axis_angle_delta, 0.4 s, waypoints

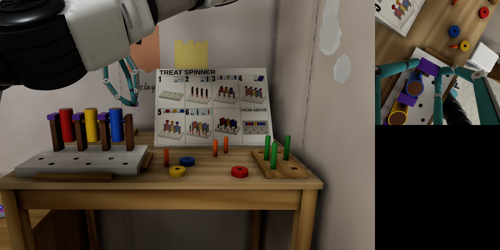R 402 -210 181, -10 -28 -95, -99 -8 12, 28, tips 0 -45 200, 7 5 199, -5 5 201. Camera -298 -439 287, 97 9 -24, 9 -100 -1

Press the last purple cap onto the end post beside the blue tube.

position: -0.3 1.2 -0.6; rotation: 0.95 0.29 0.14 1.0; gripper: 1.3; thumb: 0.0 2.2 -0.4; index: -0.6 -1.6 -0.5; middle: 0.3 -1.4 -0.3
